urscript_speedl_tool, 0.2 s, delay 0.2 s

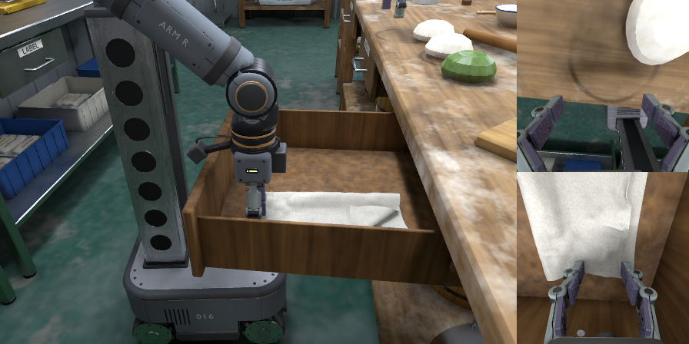R -12 417 504, 1 100 0, -9 0 -100, 55. L 355 225 1128, 0 100 0, 1 0 -100, 106. Camera 1079, -1 54 84, 100 3 0

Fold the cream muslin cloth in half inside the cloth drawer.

speedl(in_tool([0.005, 0.000, -0.054, 0.00, 0.00, 0.00]), a=5) # right
rq_move(123) # right
speedl(in_tool([0.000, 0.000, 0.000, 0.00, 0.00, 0.00]), a=5) # left
rq_move(0) # left
